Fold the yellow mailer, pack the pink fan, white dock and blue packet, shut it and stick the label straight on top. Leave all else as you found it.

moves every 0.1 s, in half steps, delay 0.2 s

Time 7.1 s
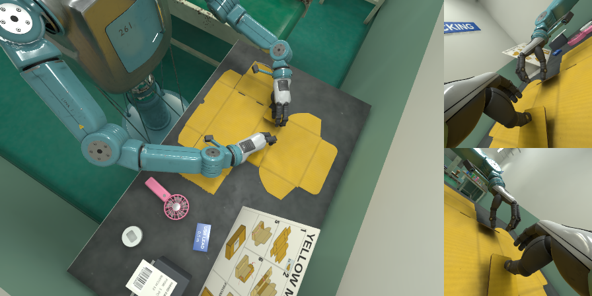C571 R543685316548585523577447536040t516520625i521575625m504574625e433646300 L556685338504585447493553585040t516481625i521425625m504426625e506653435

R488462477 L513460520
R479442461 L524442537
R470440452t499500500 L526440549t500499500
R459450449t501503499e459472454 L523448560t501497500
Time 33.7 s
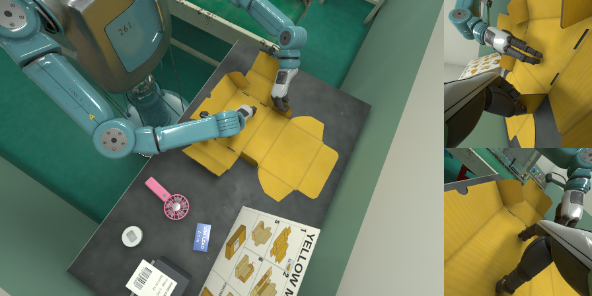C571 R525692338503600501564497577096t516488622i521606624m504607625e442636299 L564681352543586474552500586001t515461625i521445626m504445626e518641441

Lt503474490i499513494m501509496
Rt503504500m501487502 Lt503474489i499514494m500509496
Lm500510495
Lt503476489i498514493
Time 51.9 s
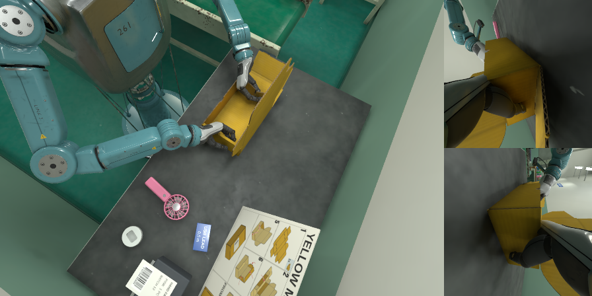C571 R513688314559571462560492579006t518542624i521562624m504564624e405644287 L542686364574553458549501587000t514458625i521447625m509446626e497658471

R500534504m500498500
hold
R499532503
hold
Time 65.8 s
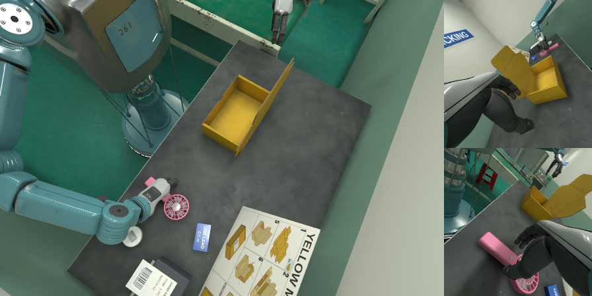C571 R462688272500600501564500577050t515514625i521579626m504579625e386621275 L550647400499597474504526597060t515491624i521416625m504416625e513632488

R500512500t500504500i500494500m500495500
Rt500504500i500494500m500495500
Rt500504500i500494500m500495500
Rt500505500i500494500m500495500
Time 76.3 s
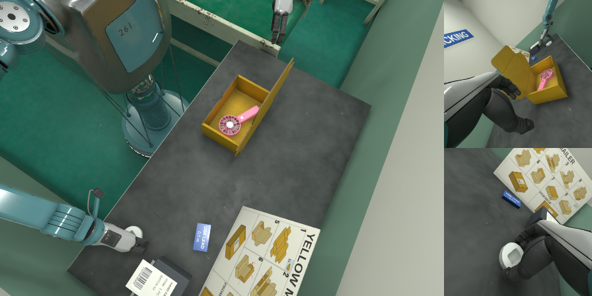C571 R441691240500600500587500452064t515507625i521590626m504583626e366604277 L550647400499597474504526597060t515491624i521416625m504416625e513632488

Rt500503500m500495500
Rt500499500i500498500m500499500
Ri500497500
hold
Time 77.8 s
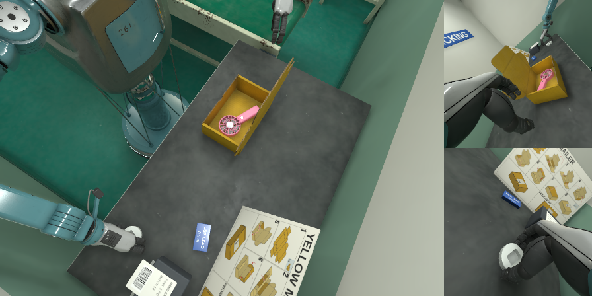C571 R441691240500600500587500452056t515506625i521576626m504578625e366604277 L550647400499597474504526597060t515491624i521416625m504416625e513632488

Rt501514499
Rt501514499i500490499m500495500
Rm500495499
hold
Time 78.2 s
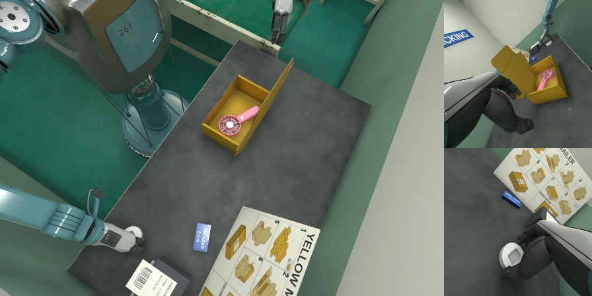C571 R441691240500600500587500452053t515509625i521577625m504577625e366604277 L550647400499597474504526597060t515491624i521416625m504416625e513632488

hold
R500490500
R500476500
R500444500
R500410500
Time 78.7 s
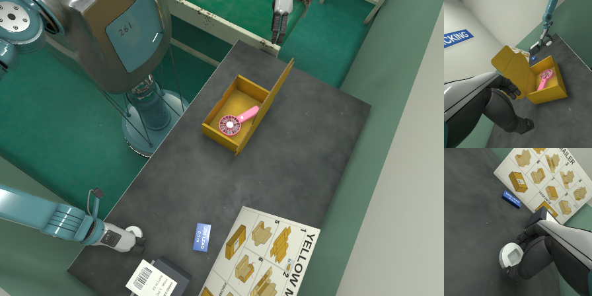C571 R441690240500600500587500451052t516509625i521576626m504577625e365603277 L550647400499597474504526597060t515491624i521416625m504416625e513632488

R500392500
R502390504
R514410522502494499500
R529436546502486499500e491498505
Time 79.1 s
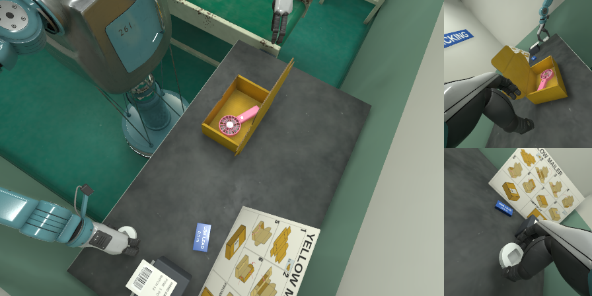C571 R441671240500600500587500451052t516509625i521576626m504577625e359596280 L550647400499597474504526597060t515491624i521416625m504416625e513632488

R549466574500478500500
R563488598500472500500
R570498610500470500500
R570500610500468500500
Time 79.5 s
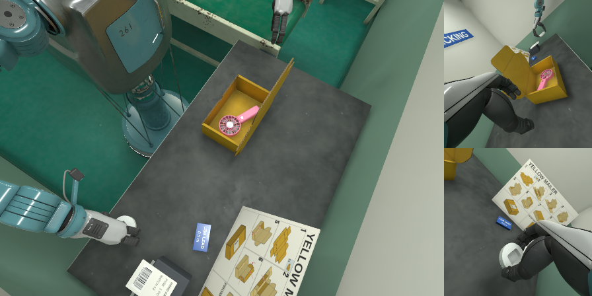C571 R449659252500600500593500462052t516509625i521576626m504577625e359597280 L550647400499597474504526597060t515491624i521416625m504416625e513632488

R570500610502468499500e553524476
R570502610502468499500e564522475
R570500610500470500500
R570500610500470500500
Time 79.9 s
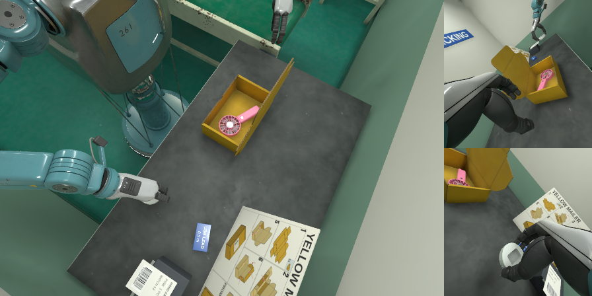C571 R464659275500600500599500485052t516509625i521576626m504577625e370601275 L550647400499597474504526597060t515491624i521416625m504416625e513632488

R570500610502468499500
R570500610502468499500
R570500610500468500500
R572500609500468500500e613520503
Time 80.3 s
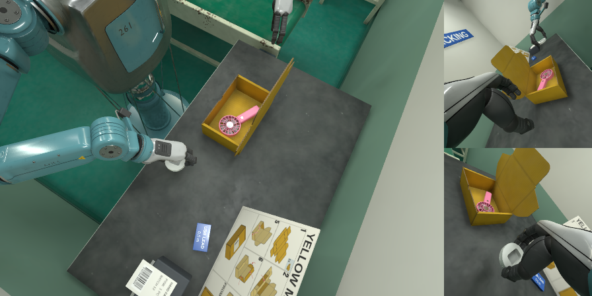C571 R479659299500600500600500508052t516509625i521576626m504577625e390609271 L550647400499597474504526597060t515491624i521416625m504416625e513632488

R570500610502470499500e617518515
R570498610502470499500e615518525
R570500610500468500500
R572500609500468500500
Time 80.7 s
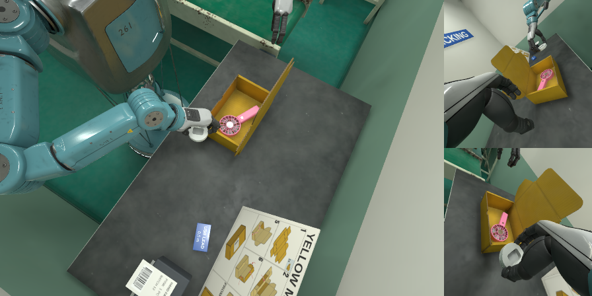C571 R494659323500600500595500530052t516509625i521576626m504577625e415613274 L550647400499597475504525597060t515491624i521416625m504416625e513632488

R573506604502470499500
R575514594501472497500
R577530577499474498500
R579540555499478498500
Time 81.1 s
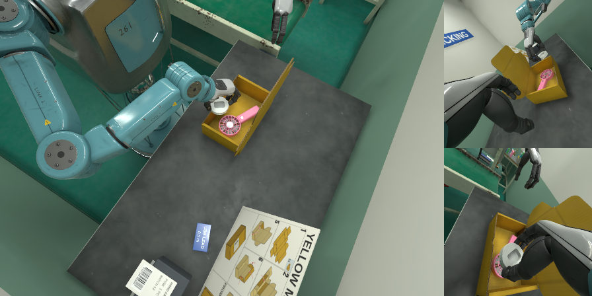C571 R510660345499600500586501551052t516509625i521576626m504577625e438617286 L550647400499597475504525597060t515491624i521416625m504416625e513632488

R554532530502488499500
R521514509502496499500
hold
R499500498
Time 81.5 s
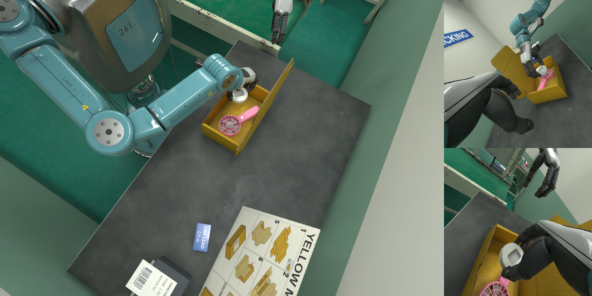C571 R523667355499600500578501562052t516509625i521576626m504577625e448619296 L550647400499597474504526597060t515491624i521416625m504416625e513632488

R502502499
R502524499e498504501
R499550498
R499566498
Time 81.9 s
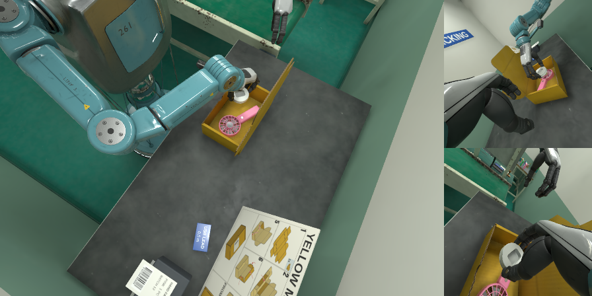C571 R523667355500600500578500562052t516509625i521576626m504577625e448620296 L550647400499597474504526597060t515491624i521416625m504416625e513632488

R500572500
R500568500
R498560501
R500546500
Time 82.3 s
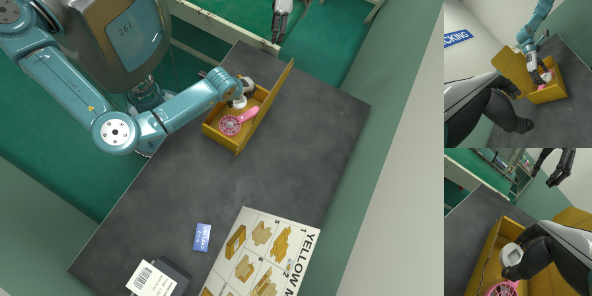C571 R523681355500600500578500562052t516509625i521576626m504577625e447627298 L550647400499597474504526597060t515491624i521416625m504416625e513632488

R500532500
R500516500
R500506500
hold
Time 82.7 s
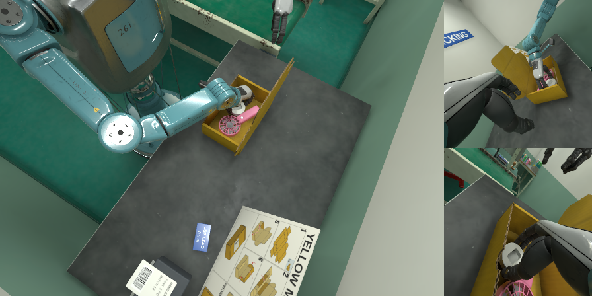C571 R523690355500600500578500562052t516509625i521576626m504577625e446630300 L550647400499597474504526597060t515491624i521416625m504416625e513632488

hold
R500498500t501512499i499492498m501496499
R500496500t500505500i499497500m500498500
Rt500499500i500501500m500501500
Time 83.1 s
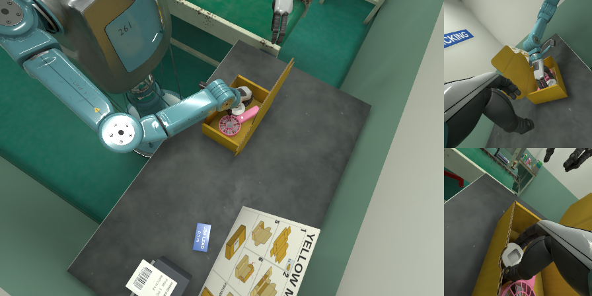C571 R523691355500600500578500562052t516509625i521576626m504576625e446631300 L550647400499597474504526597060t515491624i521416625m504416625e513632488

R500496500
R500492500t500499500i501502500m500502500
R500484500t500498500i500502500m500503500
R498458501t500496500i500505500m500505500
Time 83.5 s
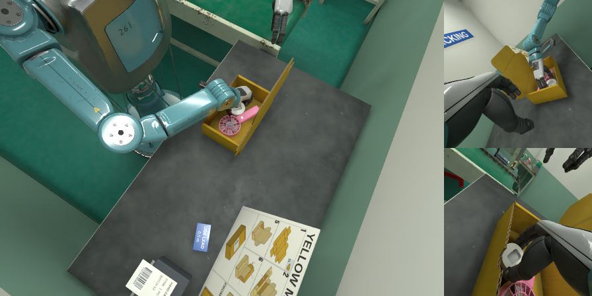C571 R523690355500600500578500562056t516507625i521578626m504578625e446630300 L550647400499597474504526597060t515491624i521416625m504416625e513632488

R495432503t500491500i500513500m500512500e505464479
R491414505t500494500e507454478
R488410504t500499500
R484420486500502500500
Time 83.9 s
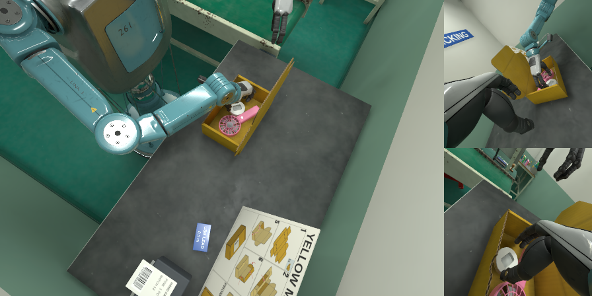C571 R522679356500600500578500562071t515501625i522587626m504587625e447624296 L550647400499597474504526597060t515491624i521416625m504416625e513632488

R477440460500506500500m500501500
R469466426500512500500
R462488400501516502500t500501500i499500500
R458500387501516502500
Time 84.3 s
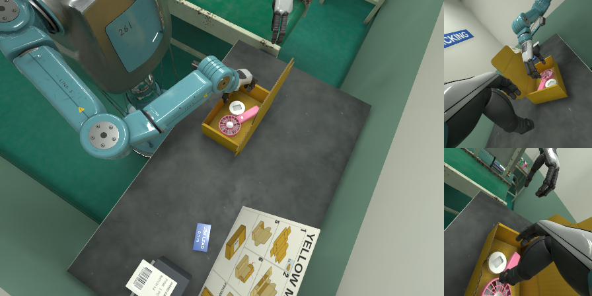C571 R518664350501600500580500560075t515501625i522592626m504591625e441617288 L550647400499597474504526597060t515491624i521416625m504416625e513632488

R457500385500516500500e416486449
R457500385500516500500e417482456
R457498385498516501500
R457500385498518501500
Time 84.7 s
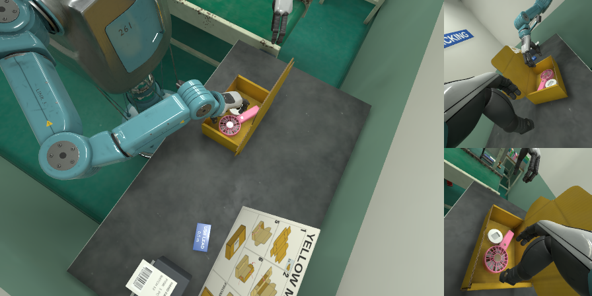C571 R509663326501600500587499549074t516502625i521592626m504591625e423615277 L550647400499597474504526597060t515491624i521416625m504416625e513632488

R458500384500518500500
R461500385501518502500
R467498384501520502500
R478500382500524500500
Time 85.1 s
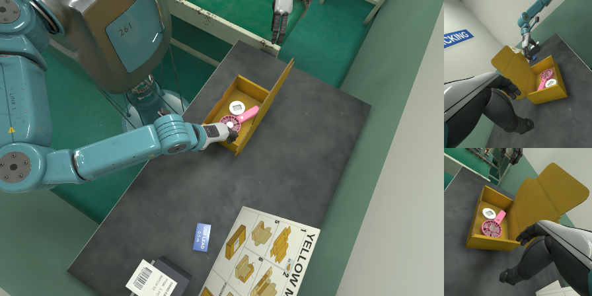C571 R500663301500600500593499538074t516502625i521592626m504591625e407613273 L550647400499597474504526597060t515491624i521416625m504416625e513632488

R491498380498528501500e478486496
R501498379498532501500e496486497
R509500382500534500500
R508510392500532500500
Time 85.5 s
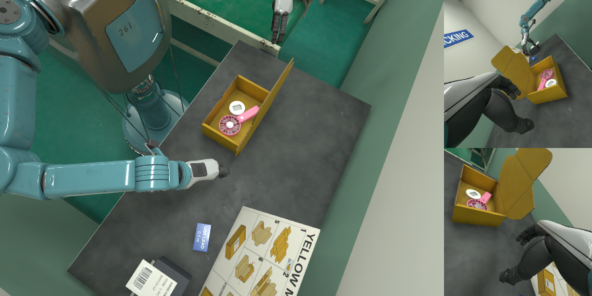C571 R496662276500600500598500520074t516502625i521592626m504591625e402610272 L550647400499597474504526597060t515491624i521416625m504416625e513632488

R505518402498528501500
R499536412498524501500
R493550424497518499500
R490560435497514499500
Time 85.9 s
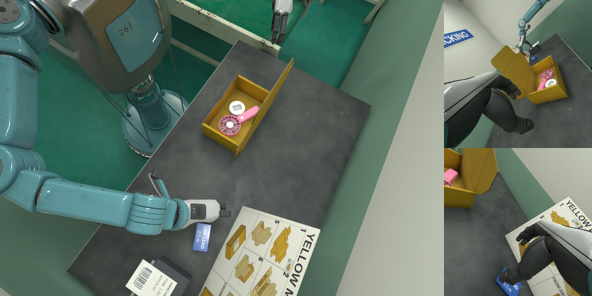C571 R497665253500600501600500497074t516502625i521592626m504591625e406612272 L550647400499597474504526597060t515491624i521416625m504416625e513632488

R490558444499512498500
R493538465
R496514488498502501500
hold
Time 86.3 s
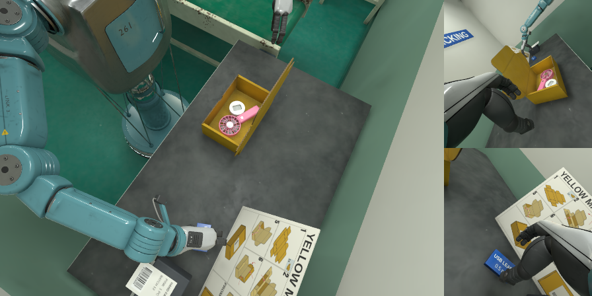C571 R495677240500600501599500487074t516502625i521592626m504591625e409617274 L550647400499597474504526597060t515491624i521416625m504416625e513632488

hold
R502522499t500502500i500499500m500497500
R502544499t500504500i500497500m500495500
R501556502m500495500
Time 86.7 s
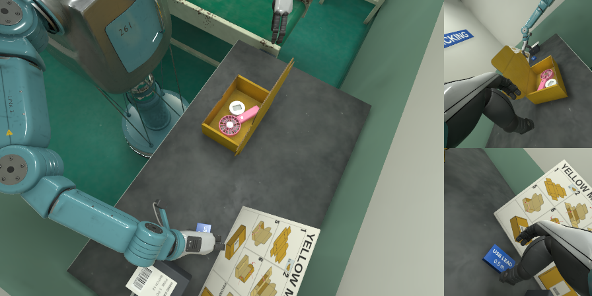C571 R495678240500600500599500487074t516502625i521592626m504591625e409618274 L550647400499597474504526597060t515491624i521416625m504416625e513632488

R500552500t499504500i500497500m500495500
R498540501t499504500i500497500m500495500
R500524500t500504500i500497500m500495500
R501512502t500504500i500497500m500495500
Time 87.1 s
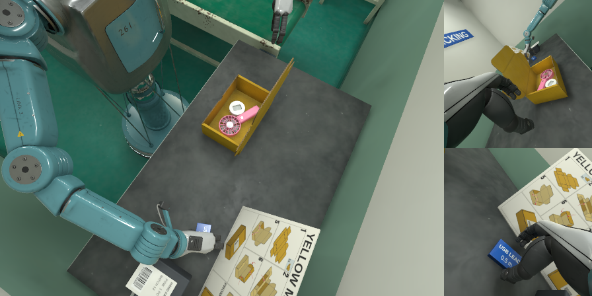C571 R495689240500600500599500487065t515506625i521588626m504585625e412623276 L550647400499597474504526597060t515491624i521416625m504416625e513632488

Rt500504500i500497500m500495500
R500500500t500504500i501496500m500495500
Rt500504500m500495500
Rt500504500i500496500m500495500
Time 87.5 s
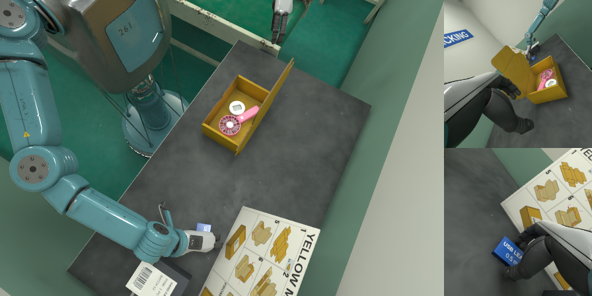C571 R495691240500600500599500487055t515511625i521584626m504578625e413624277 L550647400499597474504526597060t515491624i521416625m504416625e513632488

Rt500504500i500496500m500495500
Rt500504500i500495500m500495500
Rt500499500i500495500m500499500
Ri500494500
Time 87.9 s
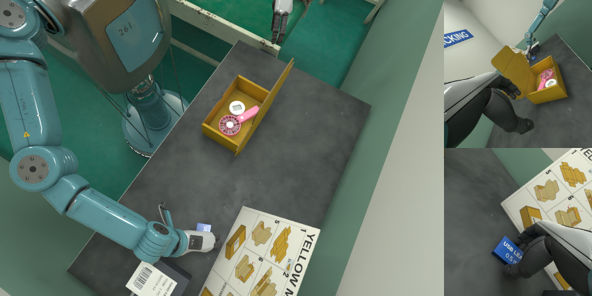C571 R495691240500600500599500487046t515515625i521580626m504573626e413624277 L550647400499597474504526597060t515491624i521416625m504416625e513632488

Ri500494500
Ri500494500
Ri500494500
Rt500503500i500498500m500499500
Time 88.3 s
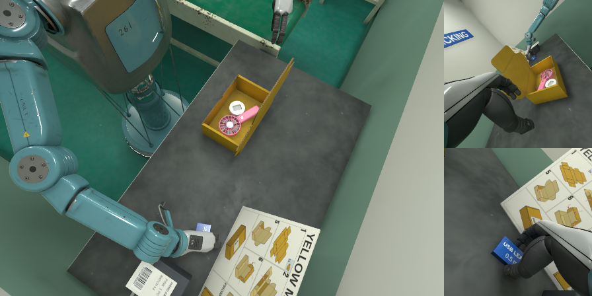C571 R495691240500600500599500487044t515514625i521573626m504573626e413624277 L550647400499597474504526597060t515491624i521416625m504416625e513632488

Rt500508499i500497499m500498499
Rt501512498i500495498m500497499
Rt501512498i499493498m500496499
hold
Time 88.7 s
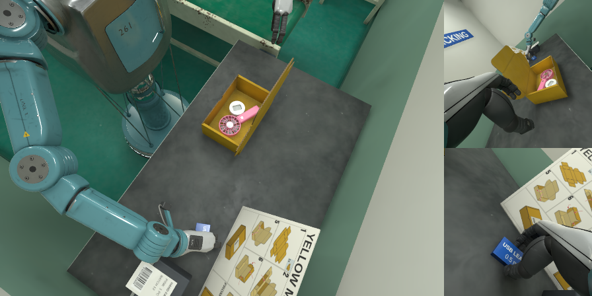C571 R495691240500600500599500487042t515515624i521571626m504572625e413624277 L550647400499597474504526597060t515491624i521416625m504416625e513632488

Rt501511499i500491498m500495499
hold
R500498500
R500490500
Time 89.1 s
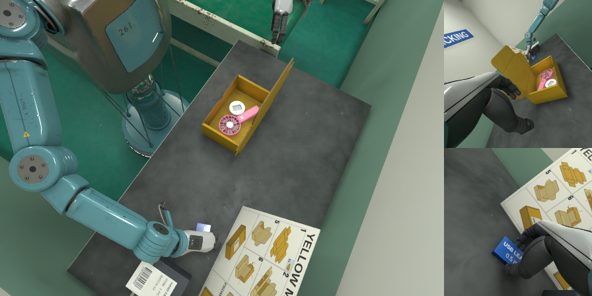C571 R495691240500600500599500487040t515516624i521570625m504571625e413624277 L550647400499597474504526597060t515491624i521416625m504416625e513632488

R500476500e494482492
R500448500e485468485
R500418500
R500402500
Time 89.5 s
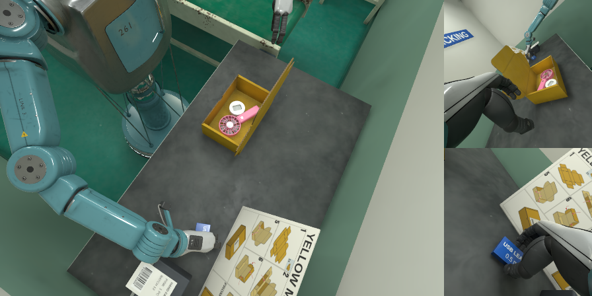C571 R495688240500600500599500487040t515515624i522570625m504570625e411620275 L550647400499597474504526597060t515491624i521416625m504416625e513632488

R501398502
R500408516
R499426537
R498456569502502499500
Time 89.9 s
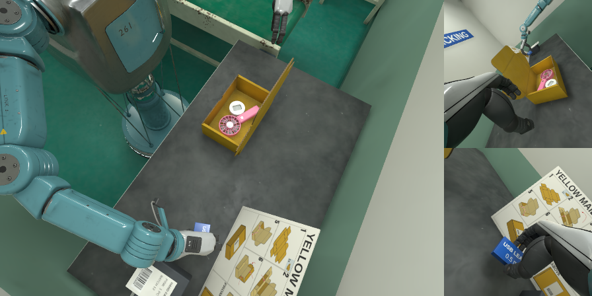C571 R495667240500600500599500487040t515515624i522570625m504570625e406612272 L550647400499597474504526597060t515491624i521416625m504416625e513632488

R498482598e463484495
R499498616500502500500
R501500622500502500500
R502502623503502501500
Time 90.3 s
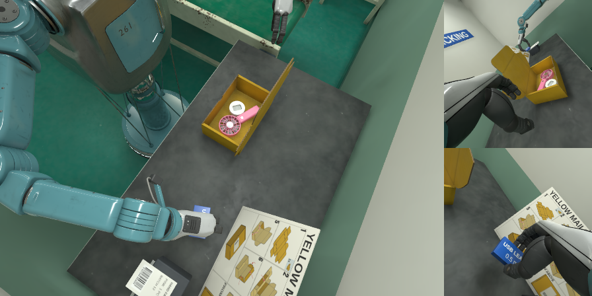C571 R495659257500600500599500486040t515515624i522570625m504570625e399608271 L550647400499597474504526597060t515491624i521416625m504416625e513632488

R504500622503502501500
R509500620
R518500619500504500500
R527500619e564512509
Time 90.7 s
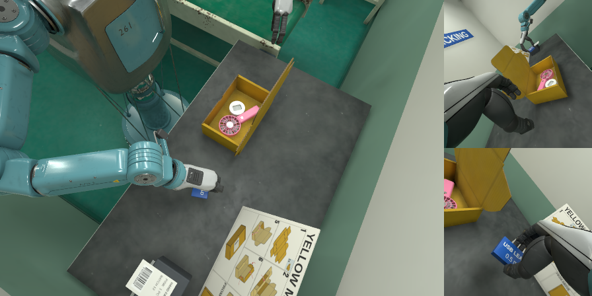C571 R495659283500600499599500484040t515515624i522570625m504570625e401610271 L550647400499597474504526597060t515491624i521416625m504416625e513632488

R534500615503502501500e579512517
R538500614503502501500e588516525
R539500615e593518534
R543506615500502500500e598520543
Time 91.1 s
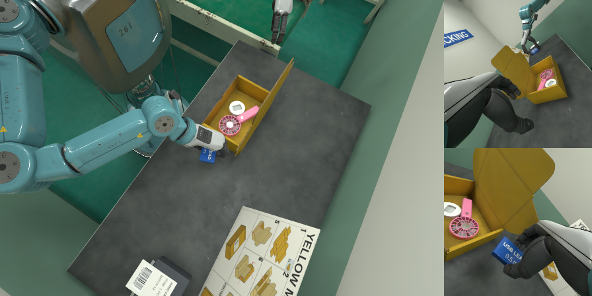C571 R502659308500600500598500482040t515515624i522570625m504570625e417613275 L550647400499597474504526597060t515491624i521416625m504416625e513632488

R547514609500502500500e596520553
R551530586e581524554
R552542559500502500500
R534532530
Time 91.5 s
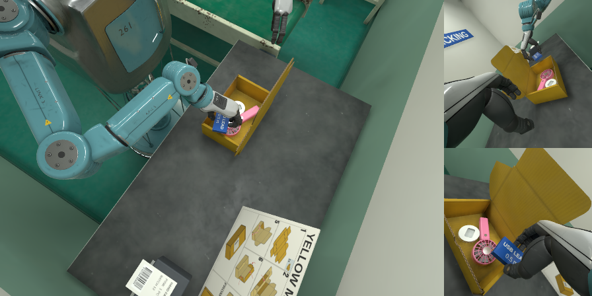C571 R511661331500600500598500481040t515515624i522570625m504570625e437617285 L550647400499597474504526597060t515491624i521416625m504416625e513632488

R512514510
R500502500
hold
R500502500
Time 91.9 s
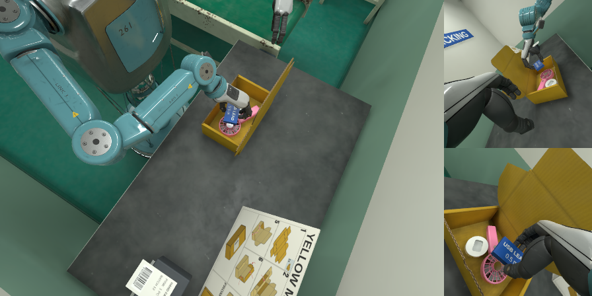C571 R517667337499600500598501480040t515515624i522570625m504570625e441620289 L550647400499597474504526597060t515491624i521416625m504416625e513632488

R500520500
R500540500
R500550500
R500550500
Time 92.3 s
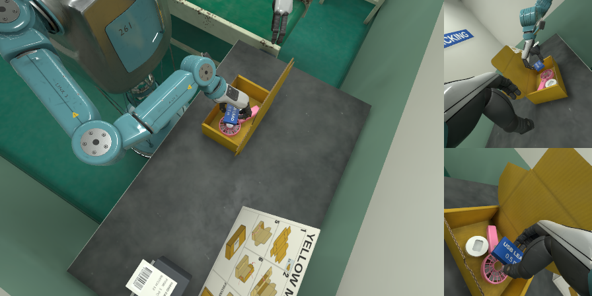C571 R517670337499600500598500480040t515515624i522570625m504570625e441622290 L550647400499597474504526597060t515491624i521416625m504416625e513632488

R500550500
R500550500e494518506
R500532500
R500512500
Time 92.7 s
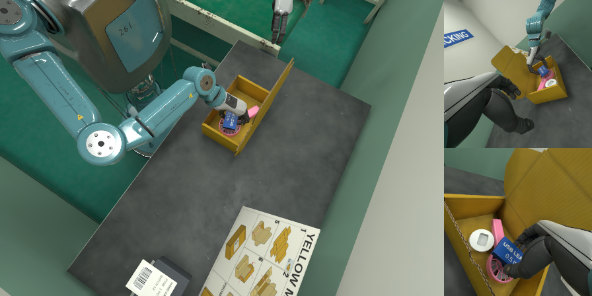C571 R517680337499600500598501480040t515515624i522570625m504570625e439627291 L550647400499597474504526597060t515491624i521416625m504416625e513632488

hold
hold
hold
R500502500
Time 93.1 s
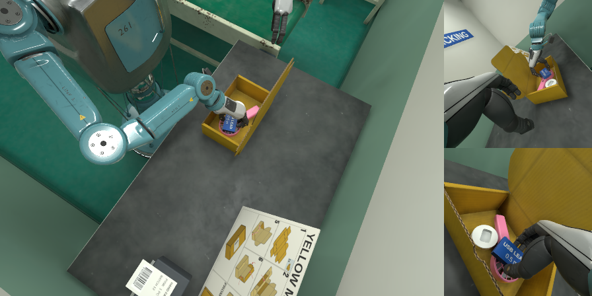C571 R517683337500600500598500480040t515515624i522570625m504570625e439628292 L550647400499597474504526597060t515491624i521416625m504416625e513632488

R500508500
R500512500
R500512500
R500510500
R500500500i499493499
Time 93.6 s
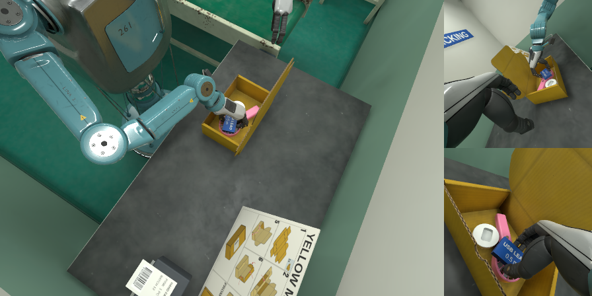C571 R517685337500600500598500480040t515515624i522570625m504570625e439629292 L550647400499597474504526597060t515491624i521416625m504416625e513632488

hold
hold
hold
hold
hold
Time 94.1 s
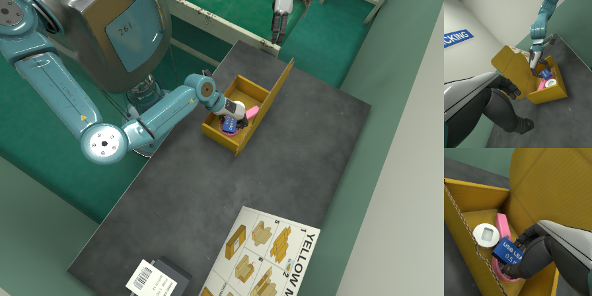C571 R517685337500600500598500480040t515515624i521570625m504570625e439629292 L550647400499597474504526597060t515491624i521416625m504416625e513632488

L500500496502504499500t500498500i500501500m500501500
Rt500505500i500497500m500498500 L503494476504520491500t500496500
R501498497t500499500i500501500m500501500 L507486453508538482500t500491500i500505500m500502500
R501496497 L508482439510550476500t500497500i500501500m500501500
R500496500t500499500i500502500m500502500 L507480437510552476500t500502500i500501500m500502500
